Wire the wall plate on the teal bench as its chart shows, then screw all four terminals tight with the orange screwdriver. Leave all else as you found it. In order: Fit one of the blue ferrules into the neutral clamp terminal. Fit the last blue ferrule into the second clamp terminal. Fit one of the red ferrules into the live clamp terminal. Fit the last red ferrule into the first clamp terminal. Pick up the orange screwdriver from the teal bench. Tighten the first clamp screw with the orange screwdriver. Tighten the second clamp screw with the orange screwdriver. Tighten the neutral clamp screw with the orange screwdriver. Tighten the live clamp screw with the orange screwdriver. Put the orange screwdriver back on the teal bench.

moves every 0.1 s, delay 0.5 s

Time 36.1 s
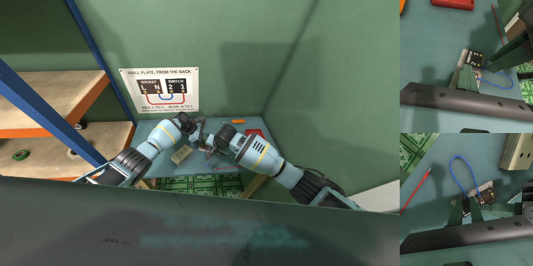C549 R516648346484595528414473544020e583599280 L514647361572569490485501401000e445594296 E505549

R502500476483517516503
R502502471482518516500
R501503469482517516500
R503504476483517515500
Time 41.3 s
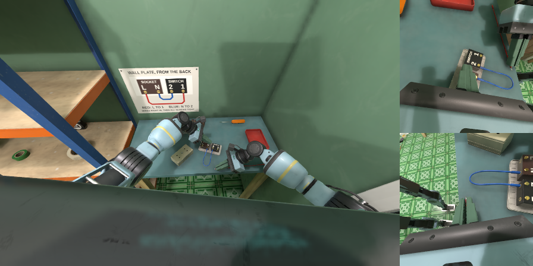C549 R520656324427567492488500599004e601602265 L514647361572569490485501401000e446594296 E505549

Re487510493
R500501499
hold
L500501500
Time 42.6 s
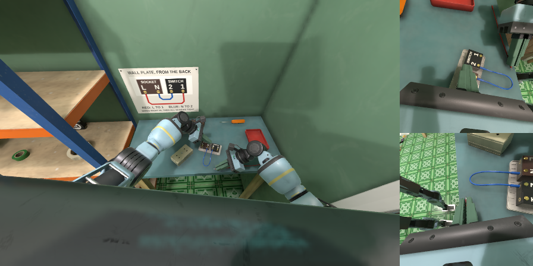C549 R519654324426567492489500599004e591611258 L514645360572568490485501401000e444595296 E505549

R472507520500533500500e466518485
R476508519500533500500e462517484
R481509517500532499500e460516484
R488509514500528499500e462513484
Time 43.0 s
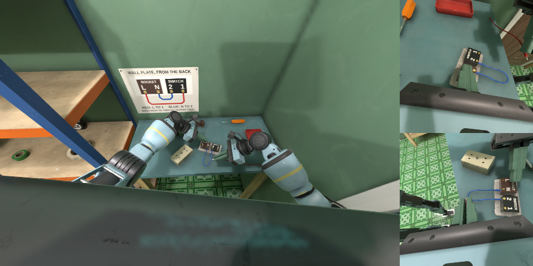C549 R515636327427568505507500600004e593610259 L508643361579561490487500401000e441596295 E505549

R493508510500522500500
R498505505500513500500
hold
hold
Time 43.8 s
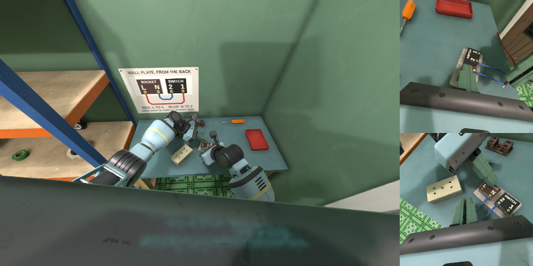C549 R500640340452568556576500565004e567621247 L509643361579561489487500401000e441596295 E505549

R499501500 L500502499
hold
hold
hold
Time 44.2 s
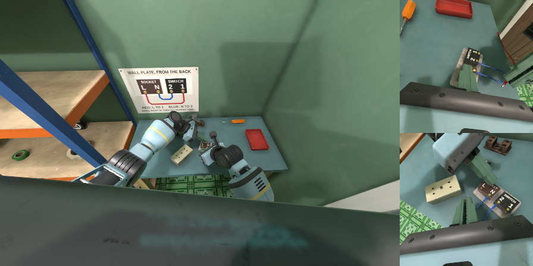C549 R500640340453568556577500564004e567621247 L509643361579561489487500401000e441596295 E505549

Re506498503
Re518495511
Re527491517
R501501500e529488520
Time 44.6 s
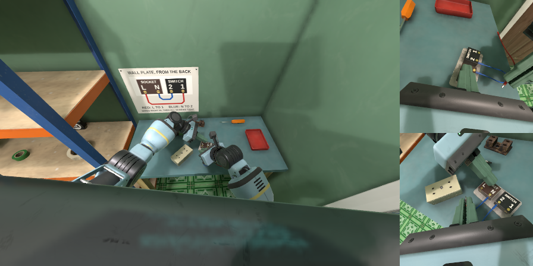C549 R500640340453568556577500564004e566621247 L509643361579561489487500401000e441596295 E505549

R501499501500501500500e528485521
Re526484521
Re524483521
Re522481521
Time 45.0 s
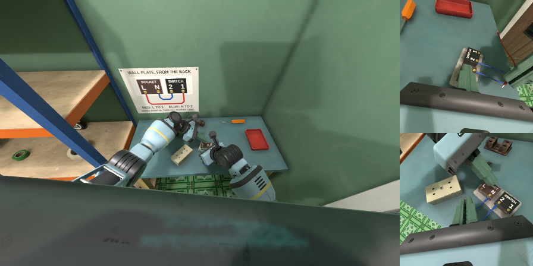C549 R500640340453568556577500564004e570620249 L509643361579561489487500401000e441596295 E505549

Re517483518
hold
hold
R500499500
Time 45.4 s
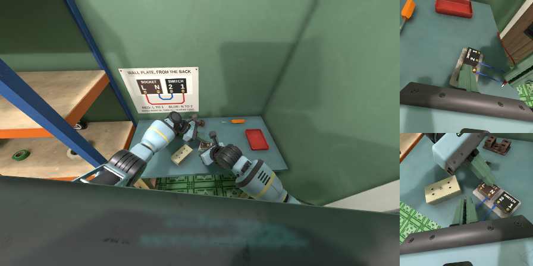C549 R500640340453568556577500564004e582614258 L509644361579561489487500401000e441596295 E505549

hold
hold
R499503504500509500500 L502507500
R498507508500520500500 L504513500
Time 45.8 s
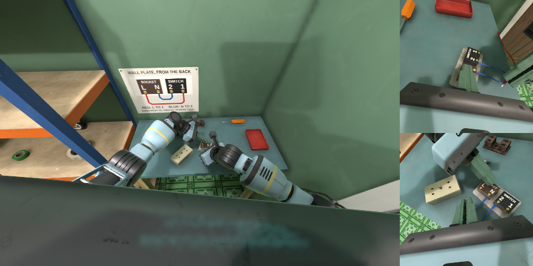C549 R500640340453568556577501564004e588608265 L509644361579561489487500401000e441596295 E505549

R498510510500528499500 L504513499
R500510511500531499500 L502509499
R500511511500533500500 L501509498
R500512510500533500500e450506495
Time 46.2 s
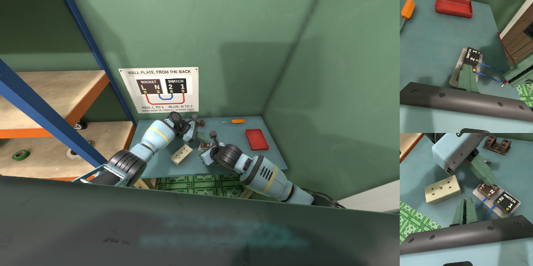C549 R500640341454568557578500563004e588608265 L509644361579561489487500401000e441596295 E505549

R500511509501532499500e452500500
R500509509501529499500e456495504
R500506506500522500500e470492509
R500503504500515500500e484491512
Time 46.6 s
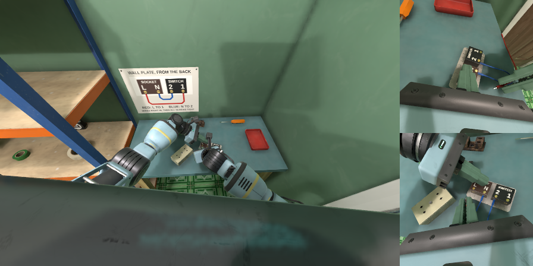C549 R499644346480569570596500527004e573615261 L511647362580560490487500401000e444595296 E505549

R501502503500507500500e494495509
hold
hold
hold
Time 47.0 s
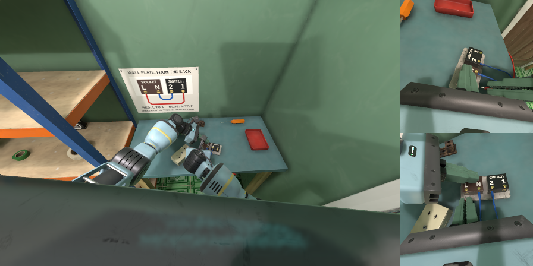C549 R499649349513568572598500482004e553615260 L511647362580559490487500401000e444594297 E505549

hold
hold
R500500502
R501499503
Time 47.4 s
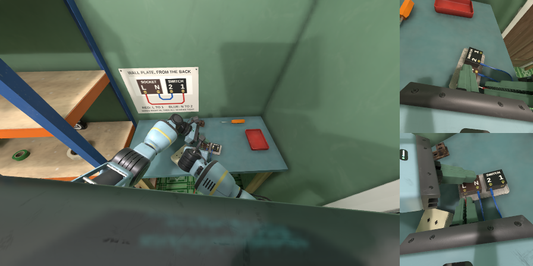C549 R499649349520568570596500473004e549613263 L511647362580559490487500401000e444595296 E505549

hold
R500500501
hold
hold
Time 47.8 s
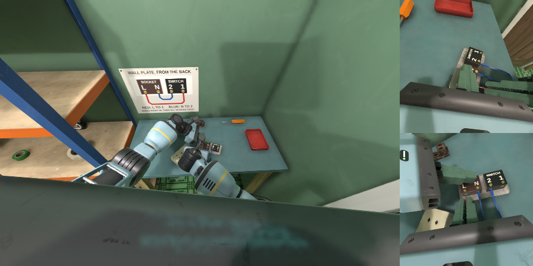C549 R499649349519568570596500473004e549613263 L511647362580559490487500401000e444595296 E505549

R500500501
hold
hold
hold
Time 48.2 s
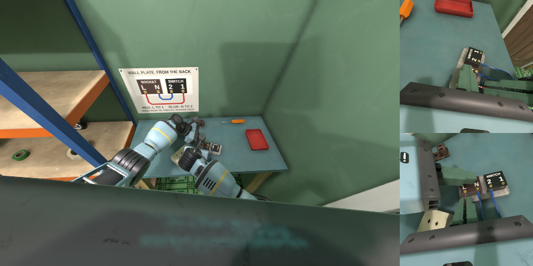C549 R499649350519568570596500473004e549613263 L511647362580559490487500401000e444595296 E505549

hold
R501502502
R501503503501500500500
R501504503
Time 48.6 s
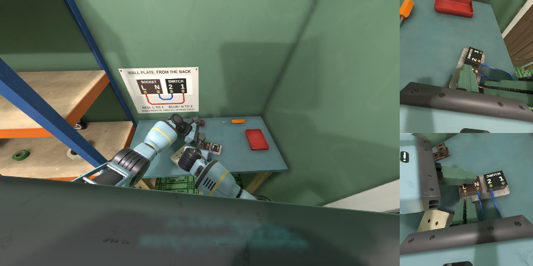C549 R499649350519568570596500473004e549613263 L511647362580559490487500401000e444595296 E505549

R501504502
hold
R500501501
hold
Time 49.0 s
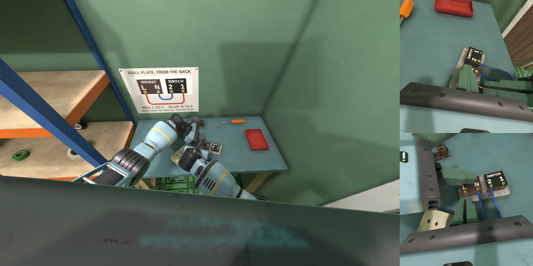C549 R499649350519568570596500473004e549613263 L511647362580559490487501401000e444595296 E505549

hold
hold
hold
R500501500
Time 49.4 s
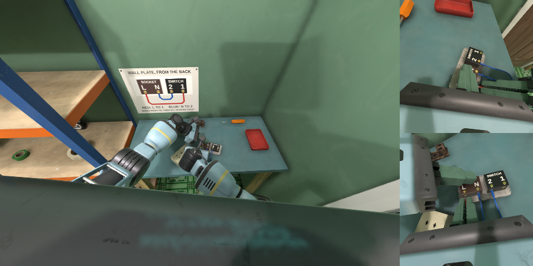C549 R500650351519568571596501473004e549613263 L511647362580559490487501401000e444595296 E505549

hold
R500501500
hold
hold
hold
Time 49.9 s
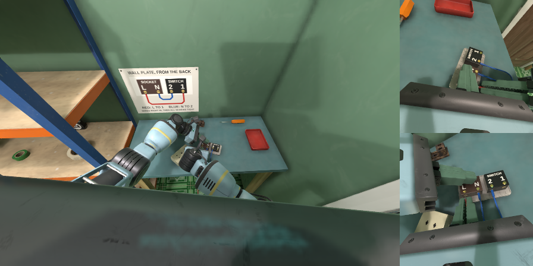C549 R499651351519568571596501473004e549613263 L511647362580559490487501401000e444595296 E505549

hold
R500500502
R500500504501500499500
R501500505
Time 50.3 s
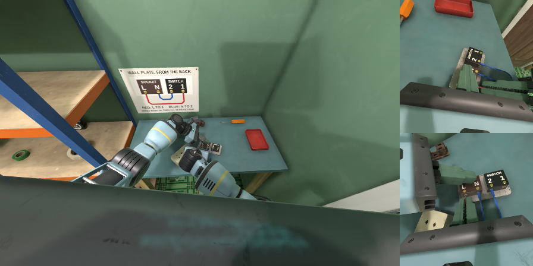C549 R499651350519568571596501473004e549613263 L511647362580559490487501401000e444595296 E505549

R501501504
R502501505
R502501506
R502501506
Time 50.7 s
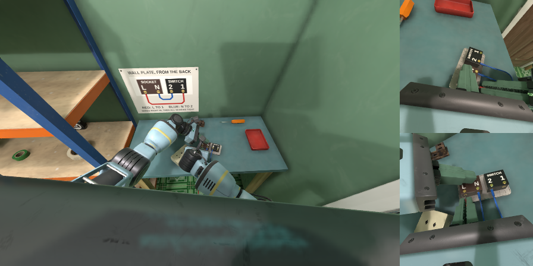C549 R499651351519568571596501473004e549613263 L511647362580559490487501401000e444595296 E505549

R501500504
hold
R500501500
hold
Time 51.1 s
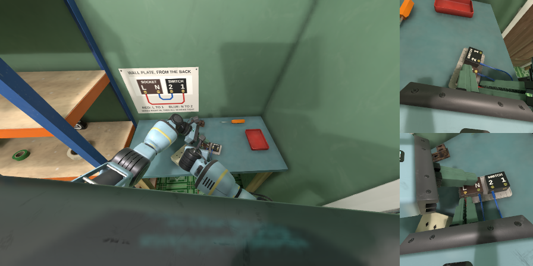C549 R500651352520567572596500473004e548612264 L511647362580559490487501401000e444595296 E505549

hold
hold
hold
hold
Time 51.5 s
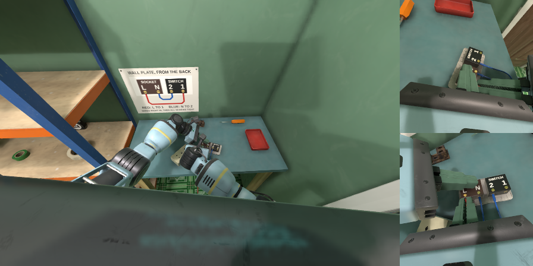C549 R500651354520567572596500473004e548612265 L511647362580559490487501401000e444595296 E505549

R500500501
R501500502
R501500504
R501501504
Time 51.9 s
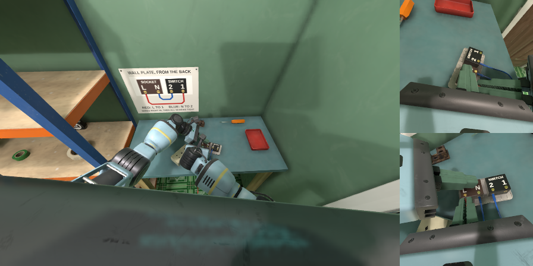C549 R500651353520567572596500473004e548612265 L511647362580559490487501401000e444595296 E505549

hold
R500500501
hold
hold
hold
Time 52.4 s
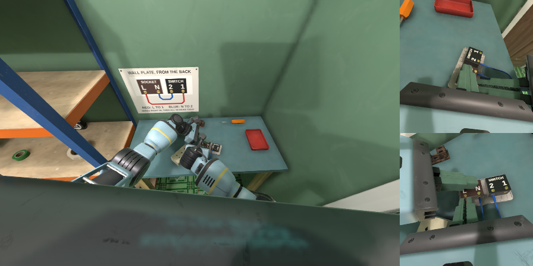C549 R500651354520567572596500473004e548612265 L511647362580559490487501401000e444595296 E505549

R500500501500500500510
hold
hold
R500501500
R499498498
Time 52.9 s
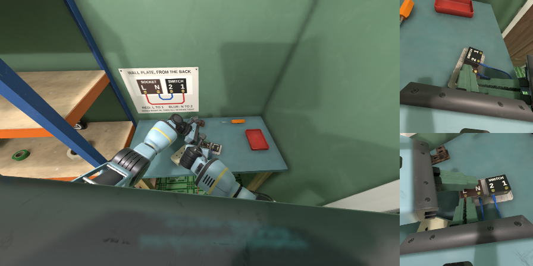C549 R500651354520567572596500473004e548612265 L511647362580559490487501401000e444595296 E505549

R498491494
R498489493
hold
hold
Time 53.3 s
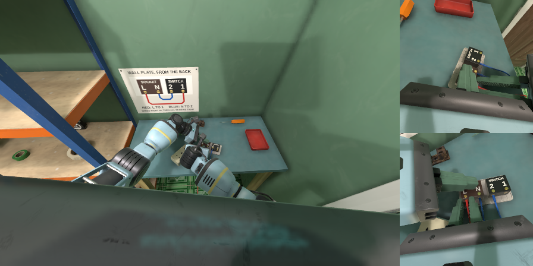C549 R500650354520567572596500473014e548612265 L511647362580559490487501401000e444595296 E505549

hold
hold
Re502498503
Re508495510
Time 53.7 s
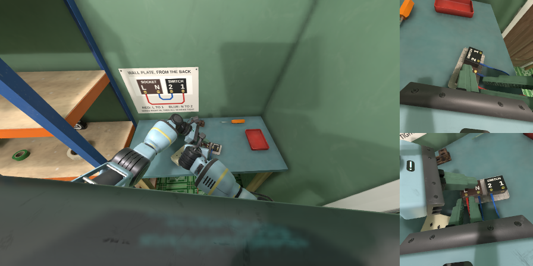C549 R499647352520567572596500473014e548612264 L511647362580559490487501401000e444595296 E505549

R500500501e513492516
Re514489519
Re514487520
R500500501e512486520
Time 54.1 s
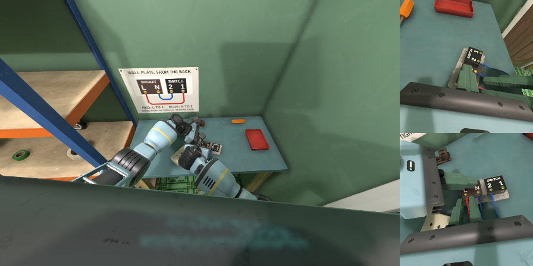C549 R499647352520567572596500473014e548612264 L511647362580559490487501401000e444595296 E505549

Re511485519
R500500501e508486517
R501500501e505491510
hold
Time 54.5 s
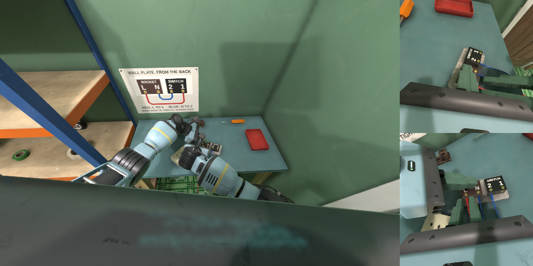C549 R499647352520567572596500473014e553609270 L511647362580559490487500401000e444595296 E505549

hold
hold
R497492487497500501506 L499499498
R494484471494499501511 L502489497500500503500
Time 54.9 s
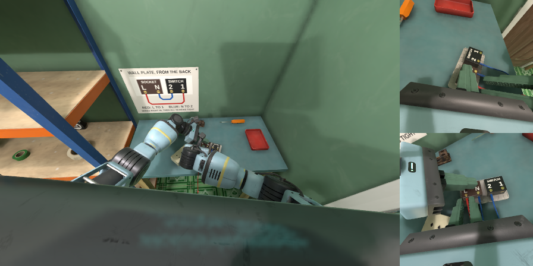C549 R500647352520567572596500473014e558603278 L511647362580559490487501401000e444595296 E505549

R490487456492498502500 L516483495501501507500
R488498445490497503505e506512486 L527487493502502510500
R488510439489497503500e504514483 L525504494501502508500
R489517440488497502500 L515519496500501505500
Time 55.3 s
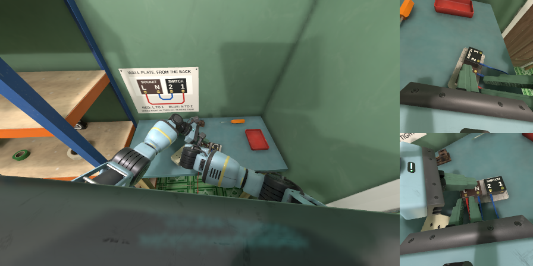C549 R500647351520567571596500473014e558602279 L511647362580559490487500401000e444594296 E505549

R488524444489497502500 L507521498
R488530446490497502500 L504514499
R492532458492498502500e500513479 L501509498
R495531472494499501500e500509485
